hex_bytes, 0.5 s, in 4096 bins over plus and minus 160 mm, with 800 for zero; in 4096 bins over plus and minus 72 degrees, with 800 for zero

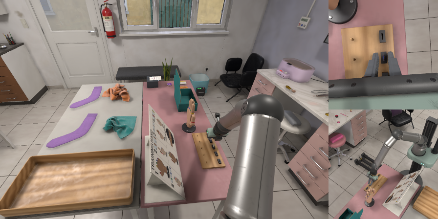R 296 743 665, -4 91 42, 100 0 10, 18. Camera 793, 0 62 79, 100 0 0

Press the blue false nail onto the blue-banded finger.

7FF800805800800800FEE
